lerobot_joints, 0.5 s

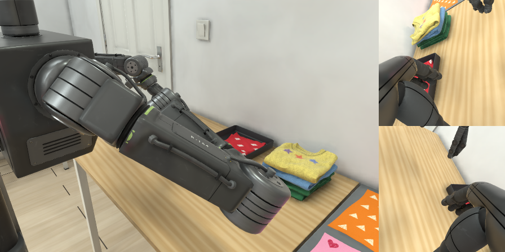R joints 43 46 -66 144 28 -80 50, 364 -56 921, 7 5 -100, 81 57 9, 81, tips 12 -10 103, 18 88 105, 3 90 106, -11 90 102, -23 88 86. L joints 69 57 -78 116 79 -53 -3, 472 131 932, 0 0 -100, -50 87 0, 81, tips 12 10 103, 18 -89 104, 3 -90 106, -11 -90 102, -23 -85 87. Torso joints 721. Base. Camera -82 -603 1311, 62 66 -42, 73 -68 -1
{"right_j1.pos": 43.0, "right_j2.pos": 45.9, "right_j3.pos": -66.3, "right_j4.pos": 144.1, "right_j5.pos": 28.4, "right_j6.pos": -79.8, "right_j7.pos": 49.7, "right_grip.pos": 100, "right_thumb_x.pos": 12.1, "right_thumb_y.pos": -10.3, "right_thumb_z.pos": 103.3, "right_index_x.pos": 18.1, "right_index_y.pos": 88.0, "right_index_z.pos": 104.6, "right_middle_x.pos": 3.2, "right_middle_y.pos": 89.6, "right_middle_z.pos": 105.7, "right_ring_x.pos": -10.7, "right_ring_y.pos": 90.3, "right_ring_z.pos": 102.5, "right_little_x.pos": -23.3, "right_little_y.pos": 87.9, "right_little_z.pos": 85.7, "left_j1.pos": 68.7, "left_j2.pos": 56.7, "left_j3.pos": -77.6, "left_j4.pos": 115.5, "left_j5.pos": 78.9, "left_j6.pos": -52.9, "left_j7.pos": -3.1, "left_grip.pos": 100, "left_thumb_x.pos": 12.2, "left_thumb_y.pos": 10.3, "left_thumb_z.pos": 103.3, "left_index_x.pos": 17.8, "left_index_y.pos": -88.6, "left_index_z.pos": 104.4, "left_middle_x.pos": 3.3, "left_middle_y.pos": -89.9, "left_middle_z.pos": 105.6, "left_ring_x.pos": -10.6, "left_ring_y.pos": -90.4, "left_ring_z.pos": 102.3, "left_little_x.pos": -22.7, "left_little_y.pos": -85.0, "left_little_z.pos": 87.3, "t1.pos": 720.8, "forward.pos": 0.0, "left.pos": 0.0, "turn_left.pos": 0.0}

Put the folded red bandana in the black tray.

{"done": true}
